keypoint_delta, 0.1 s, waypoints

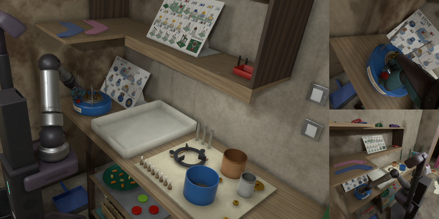R -503 922 1790, -1 100 1, 36 -1 93, 7, tips 19 32 123, 19 62 125, 6 45 63, -10 43 56, -22 42 51. Base. Camera 1008, 4 46 88, 100 -9 0

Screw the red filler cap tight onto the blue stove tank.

R501500499504500505499500491t500499500i500499500m500499501r501499500l500500500 B499500500
